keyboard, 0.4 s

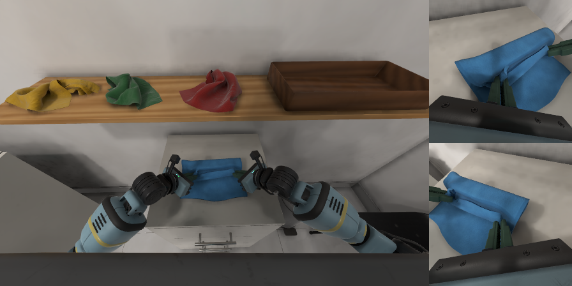R 93 539 300, -51 70 51, 72 2 70, 4. L -88 541 290, 47 69 55, 76 -1 -65, 5. Base. Head 0 49. Camera 1322, 0 75 66, 100 0 0

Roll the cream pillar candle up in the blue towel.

R> z12 L> d1 q1 z12
